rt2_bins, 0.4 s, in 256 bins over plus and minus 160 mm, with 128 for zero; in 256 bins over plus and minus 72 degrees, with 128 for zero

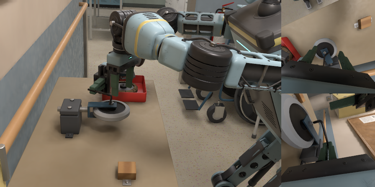R 666 11 129, 42 91 -3, 1 3 100, 5. L 571 80 169, 0 0 -100, 55 83 1, 70. Base. Camera 588 984 580, -8 -90 -43, -100 6 6

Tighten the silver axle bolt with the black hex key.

0 128 128 132 127 128 128 255 128 128 128 128 128 128 92 128 128 128
